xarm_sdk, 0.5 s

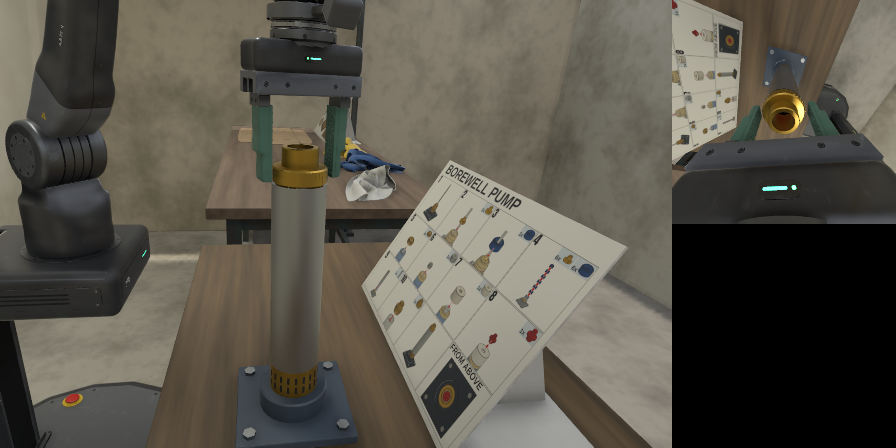R 451 -393 1033, 0 0 -100, -94 -33 0, 67. Base. Camera 406 -839 1129, 18 92 -33, 98 -17 6
arm.set_servo_cartesian([451.0, -393.4, 1032.7, -180.0, 0.2, -70.9])
arm.set_gripper_position(517)
base.move(0.0, 0.0, 0.0)

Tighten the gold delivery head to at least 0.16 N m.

arm.set_servo_cartesian([450.9, -393.3, 1032.8, -180.0, 0.3, -71.1])
arm.set_gripper_position(370)
